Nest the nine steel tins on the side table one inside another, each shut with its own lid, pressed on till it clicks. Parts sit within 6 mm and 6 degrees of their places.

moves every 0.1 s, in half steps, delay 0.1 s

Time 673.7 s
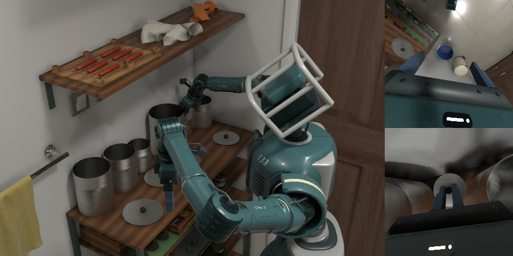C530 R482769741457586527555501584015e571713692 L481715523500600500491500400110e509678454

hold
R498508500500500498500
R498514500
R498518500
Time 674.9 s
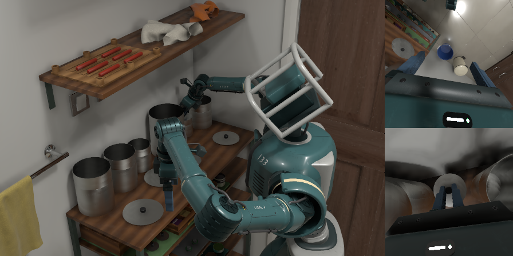C530 R482767741458586527555501584015e572713692 L480715523500600500491500400110e509678454

R535440460500502502500e550516494
R548436447e564530490
R557436438498504500500e563530488
R560438433e560528485
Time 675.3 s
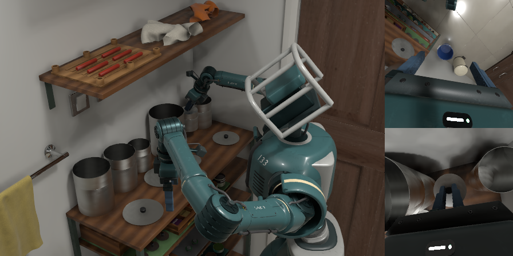C530 R490755733457586528556501583015e582716691 L480715523500600500491500400110e509678455

R560442429500502500500
R553444423500502500500
R545446416500504500500
R530452408
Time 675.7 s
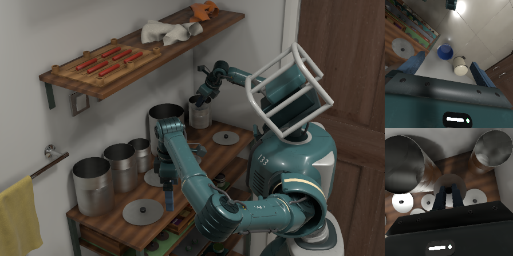C530 R502743717458586528557501582015e593721688 L480715523500600500491500400110e509678455

R516462401498502500500
R496472396498504500500e481496507
R482480395
R466490397500502500500
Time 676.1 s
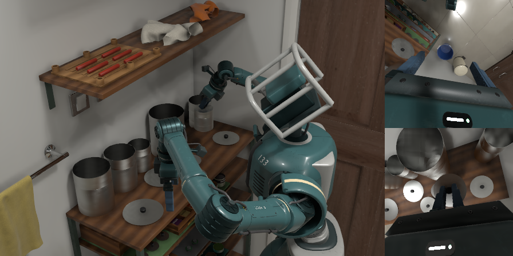C530 R504736697459586529560502580015e595722688 L481715523500600500491500400110e509678455

R455496402500502498500
R437500413500504498500
R422502429
R407504449500502500500
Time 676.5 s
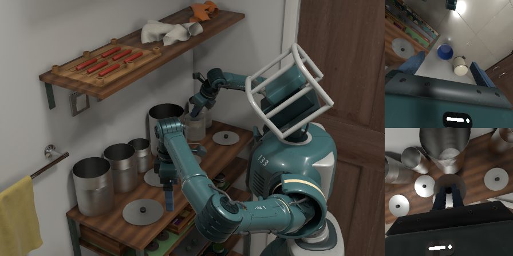C530 R494735678460587530562501579015e581715692 L480715523500600500491500400110e509678455

R400506470500502502500
R394506488500504502500e405462491
R395506500
R400504511500502502500
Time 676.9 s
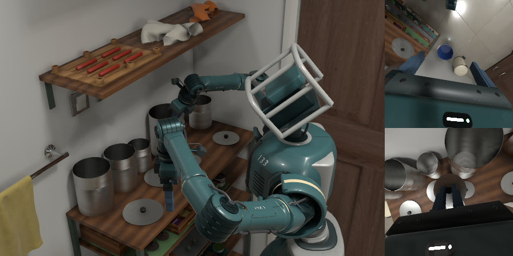C530 R472737672461587531563501577015e560707692 L480715523500600500491500400110e509678455

R409508517500502500500
R429504520
R453500516500502502500
R476498510
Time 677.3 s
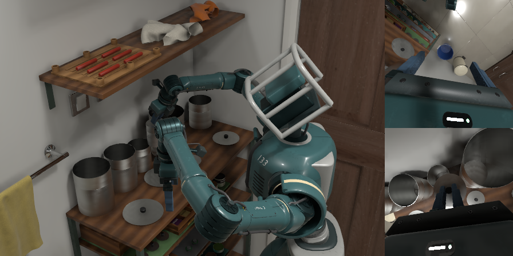C530 R455739675462587532565501576015e545703688 L480715523500600500491500400110e509678455

R493498504
hold
hold
hold
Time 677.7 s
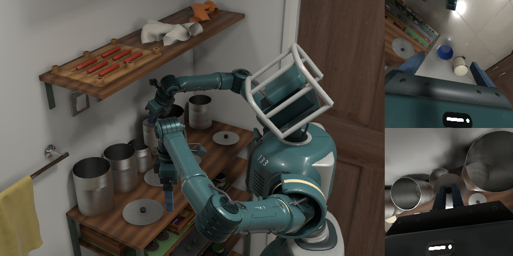C530 R453739676461586532565501576015e543703687 L480715523500600500491500400110e509678455

hold
R502496500
hold
hold
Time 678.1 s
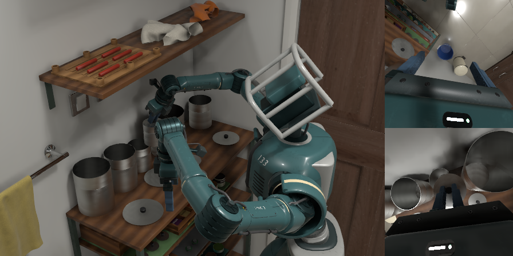C530 R453738676461587532565501576015e543703687 L480715523500600500491500400110e509678455

hold
R492498500
R480498501
R463500501
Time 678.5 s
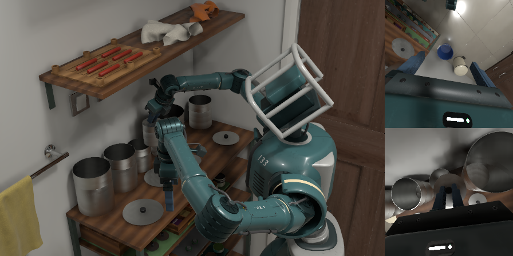C530 R452738676461587532565501576015e543703687 L480715523500600500491500400110e509678455

R452502500
R449500501
R451500500
R461500500
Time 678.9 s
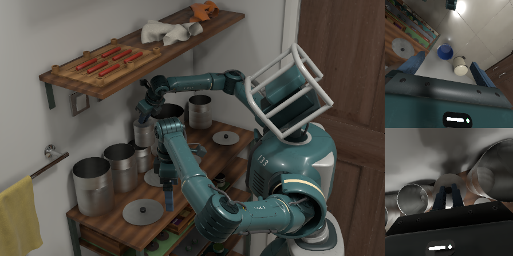C530 R442739677461587532565501576015e535702683 L480715523500600500491500400110e509678455

R473500499
R485502500
R496508499
R500514500
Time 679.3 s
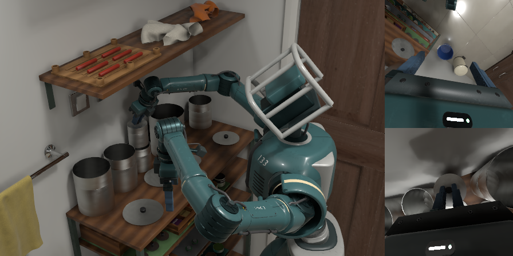C530 R437740676461586532565501576015e530702680 L480715523500600500491500400110e509678455

R502520500
R502530500
R502544500
R502562500e503514503
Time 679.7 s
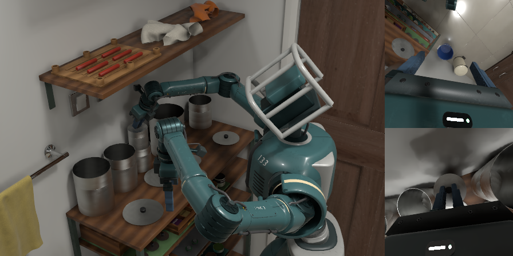C530 R437747676461586532565501576015e530704681 L480715523500600500491500400110e509678455

R500572500e500516502
R502574500
R502570500
R502556500
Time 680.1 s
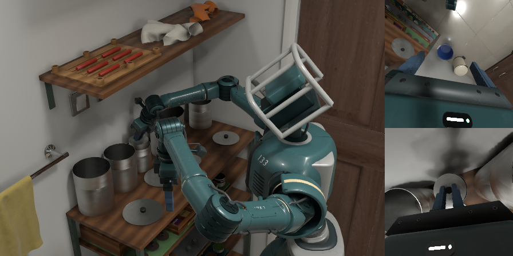C530 R437763677461586532565501576015e530709681 L480715523500600500491500400110e509678455

R500538500
R500520498
R501510498
R502504500
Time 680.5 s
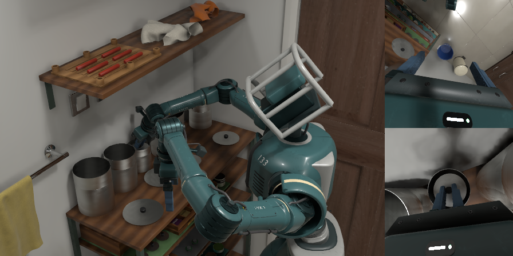C530 R437768677461586532565501576015e529711681 L480715523500600500491500400110e509678455

hold
hold
R500502500
R500502500500500498510
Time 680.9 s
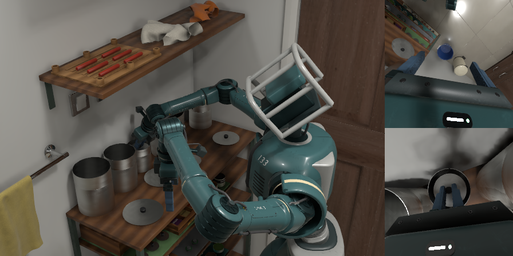C530 R437768677461586532565501576015e530711681 L480715523500600500491500400110e509678455

R500502500500500498507
hold
hold
R500498500
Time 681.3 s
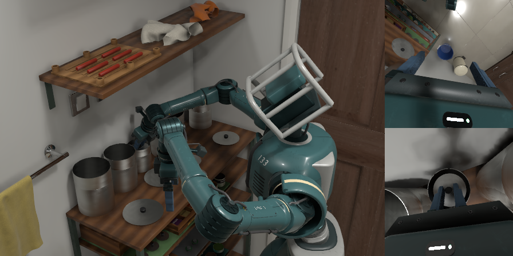C530 R437768677461586532565501576022e529711681 L480715523500600500491500400110e509678455

R500480500
R504462499500498500514
R526460496500496502500
R552472493501494504500
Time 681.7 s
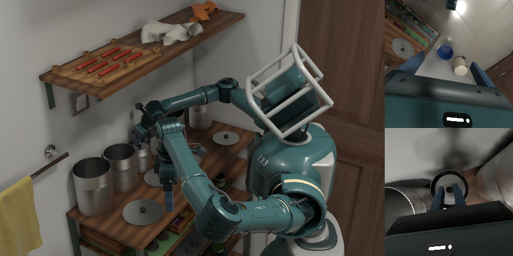C530 R438763676461586532564501577026e530710681 L480715523500600500491500400110e509678455

R577488493503492503500
R590498490503490505500
R597508490503488505500
R601518493503488505500
